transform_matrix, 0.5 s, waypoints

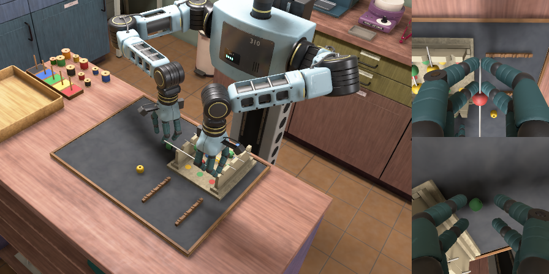R 435 -61 74, 2 -2 -100, -40 -92 2, 32, tips 19 -24 131, 19 24 131, -19 24 131, -19 -24 131. L 515 173 143, 0 5 -100, 100 0 0, 0, tips 19 8 131, 19 -8 131, -19 -8 131, -19 8 131. Base. Camera 1174 576 949, -62 -41 -67, -61 79 8
right matrix: 0.915 -0.403 0.018 0.435 -0.402 -0.915 -0.024 -0.061 0.026 0.015 -1.000 0.074; gripper: 0.032; thumb: 0.019 -0.024 0.131; index: 0.019 0.024 0.131; middle: -0.019 0.024 0.131; ring: -0.019 -0.024 0.131
left matrix: 0.001 1.000 -0.002 0.515 0.999 -0.001 0.049 0.173 0.049 -0.002 -0.999 0.143; gripper: 0.000; thumb: 0.019 0.008 0.131; index: 0.019 -0.008 0.131; middle: -0.019 -0.008 0.131; ring: -0.019 0.008 0.131
base: 0.000 0.000 0.000

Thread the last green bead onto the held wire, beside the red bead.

right matrix: 0.507 -0.861 0.025 0.434 -0.860 -0.508 -0.051 -0.066 0.057 0.005 -0.998 0.064
left thumb: 0.019 0.004 0.130; index: 0.019 -0.001 0.128; middle: -0.019 -0.003 0.129; ring: -0.019 0.003 0.129
